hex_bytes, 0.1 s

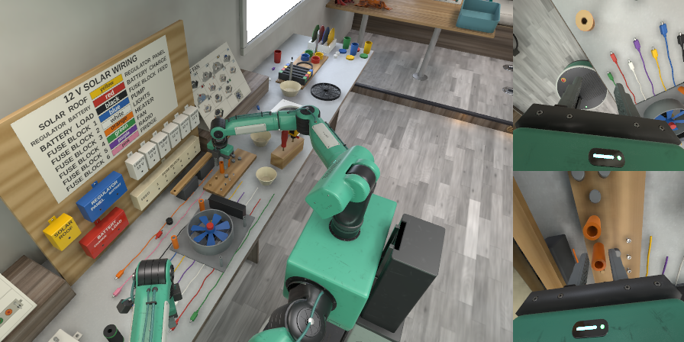R -150 1094 1152, 0 100 0, 89 0 -46, 34. L -232 952 404, 0 100 -1, -37 1 93, 56. Base. Camera 1160, 1 70 71, 100 -1 0

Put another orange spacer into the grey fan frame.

800800800800800800E178008008008008008007CF800800800
